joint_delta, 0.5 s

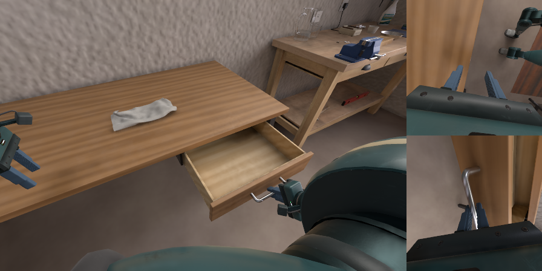R joints -58 39 17 118 -155 18 -72, 272 -416 711, 73 0 -69, 69 0 73, 12. L joints 87 39 -89 74 -83 87 -55, 546 223 913, -6 -15 -99, -100 0 6, 51. Torso joints 365. Base. Head -29 43. Camera 102 -40 1298, 64 -35 -68, -48 -88 0

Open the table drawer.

R475494506503500484495488 E501500
